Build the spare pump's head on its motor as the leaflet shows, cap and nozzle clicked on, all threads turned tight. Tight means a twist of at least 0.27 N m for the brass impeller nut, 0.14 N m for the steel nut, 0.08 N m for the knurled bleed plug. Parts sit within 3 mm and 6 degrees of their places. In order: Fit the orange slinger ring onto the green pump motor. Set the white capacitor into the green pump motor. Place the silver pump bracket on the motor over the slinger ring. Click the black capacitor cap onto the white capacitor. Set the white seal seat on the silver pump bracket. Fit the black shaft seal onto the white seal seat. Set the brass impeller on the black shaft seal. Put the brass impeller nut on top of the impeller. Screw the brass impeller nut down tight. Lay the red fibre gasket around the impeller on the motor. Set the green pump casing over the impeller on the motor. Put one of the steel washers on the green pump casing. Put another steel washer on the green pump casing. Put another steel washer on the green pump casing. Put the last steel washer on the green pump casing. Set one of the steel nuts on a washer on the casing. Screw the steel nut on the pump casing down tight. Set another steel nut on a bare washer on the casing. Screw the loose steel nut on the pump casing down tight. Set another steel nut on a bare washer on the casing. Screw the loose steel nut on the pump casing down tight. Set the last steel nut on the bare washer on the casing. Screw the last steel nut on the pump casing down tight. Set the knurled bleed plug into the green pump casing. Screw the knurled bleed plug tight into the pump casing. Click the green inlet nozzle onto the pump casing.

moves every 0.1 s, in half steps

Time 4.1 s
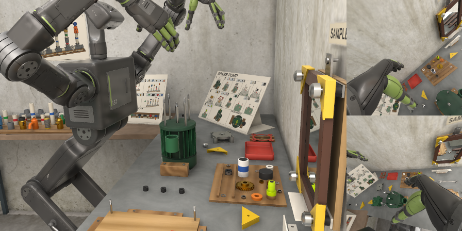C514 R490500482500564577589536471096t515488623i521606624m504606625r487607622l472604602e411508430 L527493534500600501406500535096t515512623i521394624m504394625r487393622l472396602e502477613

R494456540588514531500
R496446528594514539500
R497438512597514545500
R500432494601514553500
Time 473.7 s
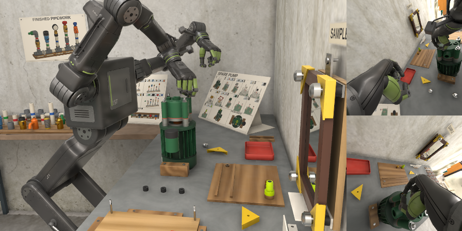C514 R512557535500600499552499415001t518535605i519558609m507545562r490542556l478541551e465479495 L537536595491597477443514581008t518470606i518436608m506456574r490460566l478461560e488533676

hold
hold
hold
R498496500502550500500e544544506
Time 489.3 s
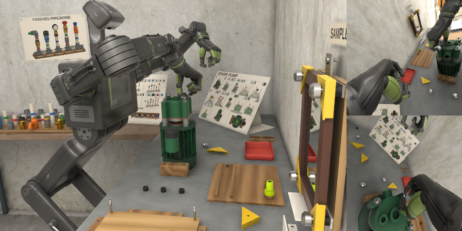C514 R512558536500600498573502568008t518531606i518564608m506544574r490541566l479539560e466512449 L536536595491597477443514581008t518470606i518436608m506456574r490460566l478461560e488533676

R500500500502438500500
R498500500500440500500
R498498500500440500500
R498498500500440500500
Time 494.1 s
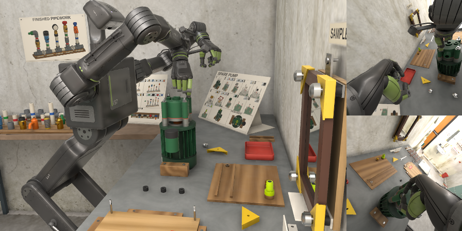C514 R511557536499600499506499400004t518534606i519559608m506545563r490543556l478542550e478492496 L536536595491597477443514581008t518470606i518436608m506456574r490460566l478461560e488533676

R498498498t500498500i499504500m500500501
Rm500499505r500499502l500499503
R498498498500492500500t500500501m500498507r500498506
R498498498500452500500m500498508r500499505l501498506
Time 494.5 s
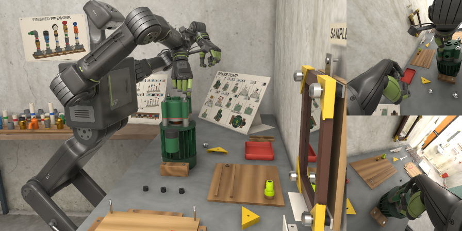C514 R511557536499600499508499400007t518531606i518563608m506544567r490541558l478541552e478492495 L537536595491597477443514581008t518470606i518436608m506456574r490460566l478461560e488533676

R500498496500408498500m500500506r500499507l501499503
R500498496500384498500m500501504
R500498496500378500500r500499504l500500502e477506407
R500498496500380500500r500500502
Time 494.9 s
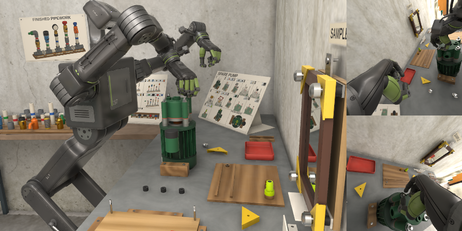C514 R512557535499600499575500434008t518531606i518563608m506544573r490540565l478540556e474492480 L536536595491597477443514581008t518470606i518436608m506456574r490460566l478461560e488533676

R500498498500380500500m500500501
R500498500502382500500r500500501l500500502e472552393
R500500500502386500500
R500500498500394498500
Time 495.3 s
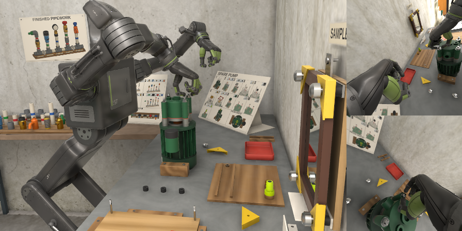C514 R512558535499600499599501515008t518531607i518563608m506544574r490540566l478540559e468502457 L536536595491597477443514581008t518470606i518436608m506456574r490460566l478461560e488533676

R500498498500402500500l501500501
R502500500502412500500t499500500
R502500500502426500500e501548478
R500500500500434500500
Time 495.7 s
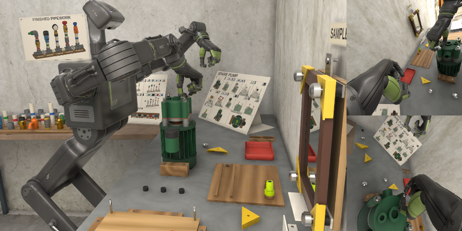C514 R512558536500600499569501572007t518531606i518563608m506544574r490540566l479540559e466515448 L536536595491597477443514581008t518470606i518436608m506456574r490460566l478461560e488533676

R500498500500438500500
R498498500500440500500
R498498500500440500500
R498500500500440500500
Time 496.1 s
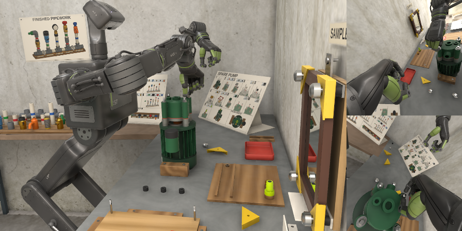C514 R513558536499600499530501595007t517531606i518563608m506544574r490540566l479540559e470524450 L537536595491597477443514581008t518470606i518436608m506456574r490460566l478461560e488533676

R498500500500440500500e527526525
R496498500500430500500
R496498500500408500500
R496500502500388498500e559518585
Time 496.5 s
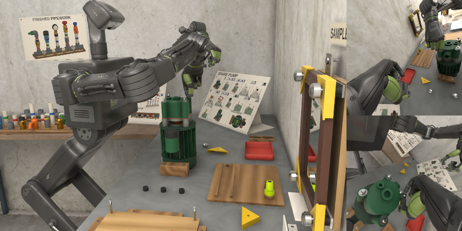C514 R512558536499600499476501597007t517531606i518563608m506544574r490540566l479540559e478530458 L536536595491597477443514581008t518470606i518436608m506456574r490460566l478461560e488533676

R496500502500380498500
R496498502500378498500t500505500i500495500e546470602
R494498500498380500500e532438600
R494496498498398498500i500495500e519434585
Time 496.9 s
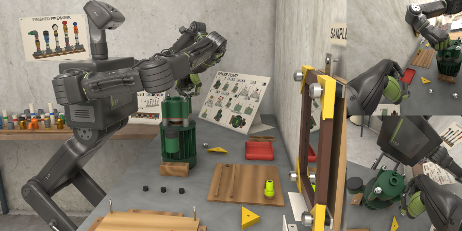C514 R512558537499600500415500552004t517533607i518561608m506544574r490540566l479540559e487525477 L537536595491597477443514581008t518470606i518436608m506456574r490460566l478461560e488533676

R496498498500444500500t500498500i501495500
R496498498500500500500i500499500
R498500496498560498500t500501498i500498499m500500499r500500499
R502500496498600498500t500504498i500498498m500500497r500500497l500500498e472500419
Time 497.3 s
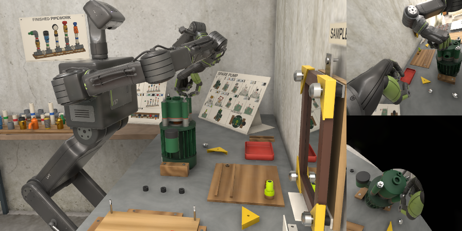C514 R512558537499600499407500537003t517532607i518557608m506544574r490540566l479540559e487522478 L536536595491597477443514581008t518470606i518436608m506456574r490460566l478461560e488533676

R502500496500616500500i501496498
R500498496500618500500t501504499i501495498m500500497r500500497l500500497e447480405
R500498496500620500500i501494497m500500497r500500497
R500500494500618500500t501505498i501493496m500500497r500500497l501500498e432458422
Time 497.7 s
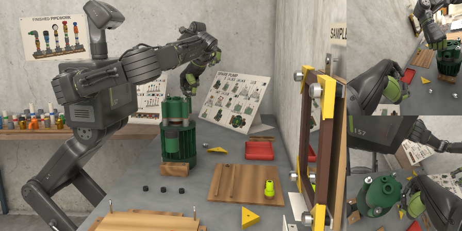C514 R512558537499600498457501590002t517534606i518558608m507544571r490540563l479540557e477518459 L537537595491597477443514581008t518470606i518436608m506456574r490460566l478461560e488533676

R498500494502614498500i501492496m500500497r500500497l501501498
R498500494502606498500t500506498m500500497r500501497l501501498e432424466
R496498494502598498500i502491495m500500497l500500498
R496500496502590500500m500500497r500501498l500500498
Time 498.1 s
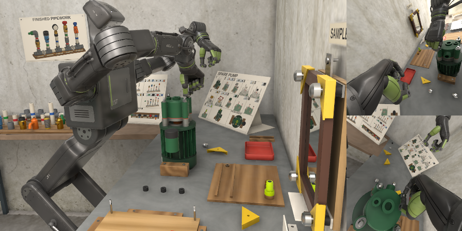C514 R513558536499600498544502590002t518535606i518559609m507544566r490541559l479540554e463503451 L536536595491597477443514581008t518470606i518436608m506456574r490460566l478461560e488533676

R496500496502584500500m500500497r500501498l500500498
R494500496500582500500i502490494m500501498r500501498e453392565
R494500496500582500500
R492502496500584500500m500501499r499501499l500501499
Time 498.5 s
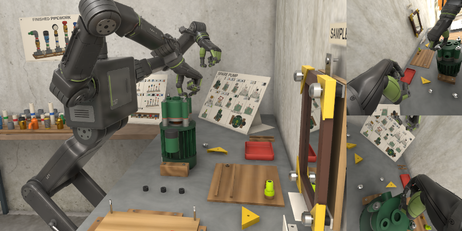C514 R513557535499600499588501548002t518535606i519558609m507545564r490542557l479540552e453482463 L537536595491597477443514581008t518470606i518436608m506456574r490460566l478461560e488533676

R492502496498590500500e481434597
R492502496498598500500e514472579
R492500498498608498500e532490580
R494500498500614498500e541498590
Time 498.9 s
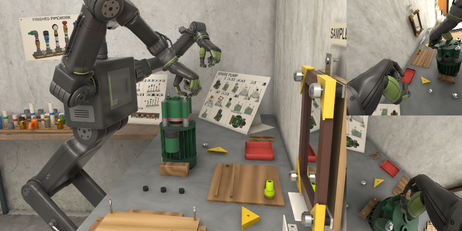C514 R512557535499600499598501478002t518535606i519559609m507545563r490542557l478541552e454474480 L537537595491597477443514581008t518470606i518436608m506456574r490460566l478461560e488533676

R494500498500616500500e543504596
R494500500500610500500t500504498i501492495r500501499e560530571
R494500500498568500500t500502500i500497499e552536531
Rt500499500i500501500r500499500e530526504
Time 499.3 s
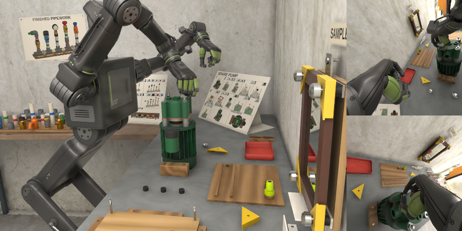C514 R512557535499600499559500419002t518535606i519558609m507545563r490543556l478541551e464478493 L537537595491597477443514581008t518470606i518436608m506456574r490460566l478461560e488533676

R494500498500504500500t500496500i500503500r500499500
Rt500496501i500504500
Rt500497500
Rt501500500
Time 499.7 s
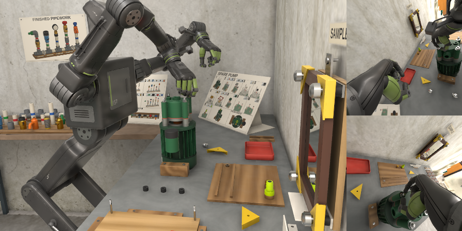C514 R511557535499600499557500418007t518531606i519562609m507545563r490542556l478541551e466479493 L536536595491597477443514581008t518470606i518436608m506456574r490460566l478461560e488533676

Rt500501500i499502500m500499505r500499504l500499503
R500498498t499500500i499501499m500498507
R502498498t499499500m500498508r500499507l501497504
Rm500500506l501499505
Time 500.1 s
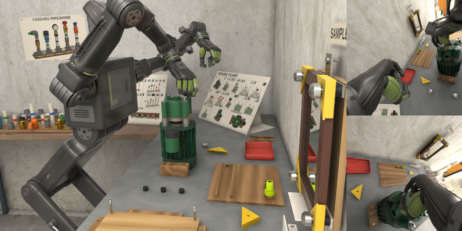C514 R512557535499600499558500418007t517531606i518563608m507543569r490541561l478540555e466479493 L536536595491597477443514581008t518470606i518436608m506456574r490460566l478461560e488533676

R500498498m500500504r500500504
Rr500500502
Rm500500502r500500502l500500502
hold
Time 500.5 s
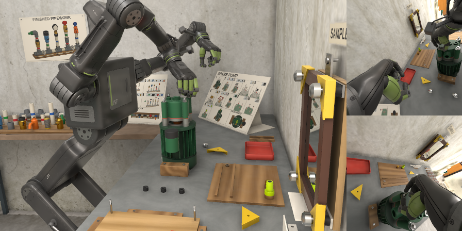C514 R512557535499600499558500418007t517531606i518563608m507543574r490540565l478539559e466479493 L536536595491597477443514581008t518470606i518436608m506456574r490460566l478461560e488533676

R498498498500478498500e510516471
R500496498500438498500
R502498496500410498500
R500498496500400498500
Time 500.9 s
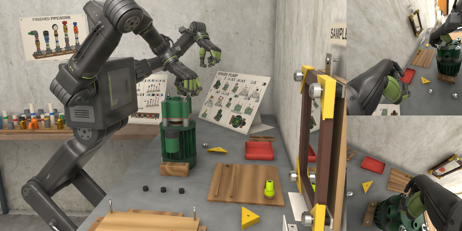C514 R512557535500600499589499454007t517531606i518563608m507543574r490540566l478539560e466483481 L536536595491597477443514581008t518470606i518436608m506456574r490460566l478461560e488533676

R500498498500400498500
R500498498500398498500
R500498500500400498500e485556407
R500498500500406500500
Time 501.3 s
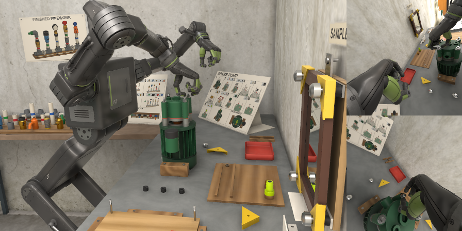C514 R513557535501600499596499526007t517531606i518563608m507543574r490540566l478539560e463493460 L536536595491597477443514581008t518470606i518436608m506456574r490460566l478461560e488533676

R500498500500410500500
R500500498502414498500
R500500498502418498500e506558470
R500500498500418500500
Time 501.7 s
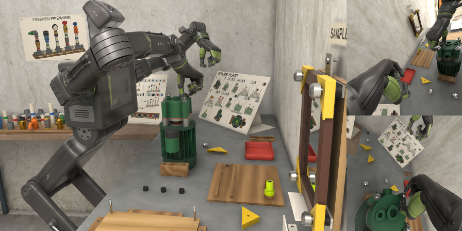C514 R513558535501600500562499578007t517531606i518563608m507543574r490540566l478539560e462507449 L536536595491597477443514581008t518470606i518436608m506456574r490460566l478461560e488533676

R500500500500416500500
R500500502502412500500e543568512
R498500502502404500500
R496498502500398498500
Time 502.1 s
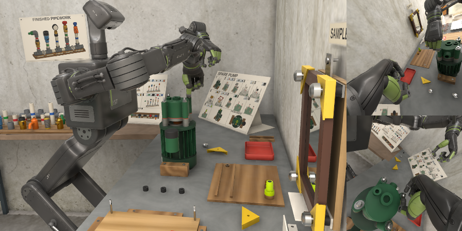C514 R513558536499600502499498600007t517531606i518563608m507543574r490540566l478539560e471521451 L537536595491597477443514581008t518470606i518436608m506456574r490460566l478461560e488533676

R496500500500398498500e560538565
R496498500502398500500
R496498502502398500500e555512589
R496498500500416500500
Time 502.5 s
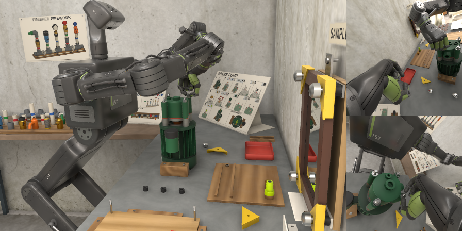C514 R513558537497600503432496573008t517531606i518563608m507543574r490540566l478539560e483527466 L537537595491597477443514581008t518470606i518436608m506456574r490460566l478461560e488533676

R496498498498456500500
hold
hold
R498500498
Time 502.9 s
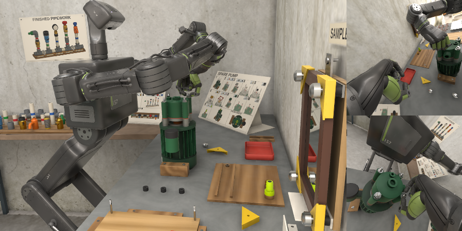C514 R512558537496600502424496565007t517531606i518563608m507543574r490540566l478539560e485527471 L536536595491597477443514581008t518470606i518436608m506456574r490460566l478461560e488533676

hold
hold
hold
hold
R496498498
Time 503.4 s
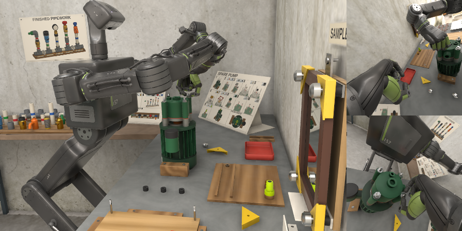C514 R512558537496600501424496565007t517531606i518563608m507543574r490540566l478539560e486527471 L537536595491597477443514581008t518470606i518436608m506456574r490460566l478461560e488533676

hold
hold
R496500500
R496504500t500505500i500495500
hold
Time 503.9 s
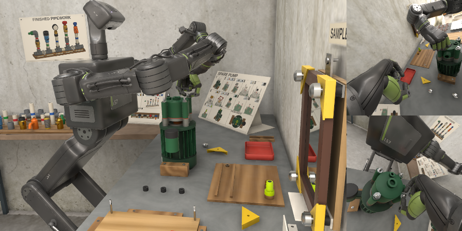C514 R512558537496600501424496565007t517531606i518563608m507543574r490540566l478539560e486528471 L537536595491597477443514581008t518470606i518436608m506456574r490460566l478461560e488533676

hold
Rt500497500i500495500
Rt501502498i501495497m500500499
Rt502512493i503487492m500500497r500500498l501500498
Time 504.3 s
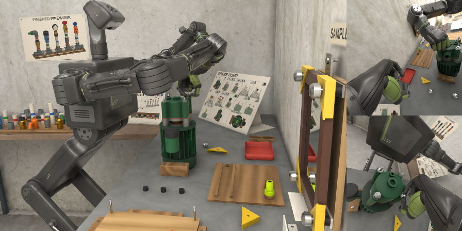C514 R512558537496600501424496565003t517533606i518559609m507543574r490540566l478539560e486528471 L537536595491597477443514581008t518470606i518436608m506456574r490460566l478461560e488533676

Rt503522487i504481486r500500497
Rt503523485i504480485m500500497l501500497
Rt504524485i503478485m500500497r500500497
Rm500500497r500500497l501500497
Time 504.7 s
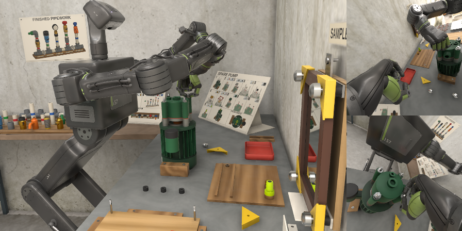C514 R512558537496600501424496565001t516534606i519558608m507543571r490540563l479539557e485528471 L537536595491597477443514581008t518470606i518436608m506456574r490460566l478461560e488533676

Rt505524484i505478484m500500497
Ri505478483m500500497r500500497l500500498
Rm500500497l500500498
R498500498500508498500
